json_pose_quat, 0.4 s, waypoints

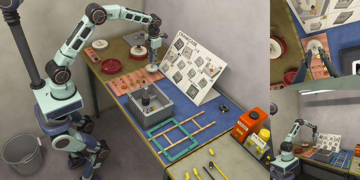R 620 -38 122, 0 -1 -100, 1 -100 1, 28. Base. Camera -132 -1036 1061, 38 61 -70, 85 -53 0
{"arm": {"position": [0.620, -0.038, 0.122], "rotation": [0.007, 1.000, 0.003, 0.002], "gripper": 0.028}, "base": [0.000, 0.000, 0.000]}

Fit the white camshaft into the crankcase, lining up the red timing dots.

{"arm": {"position": [0.621, -0.037, 0.086], "rotation": [0.006, 1.000, 0.002, 0.002]}}
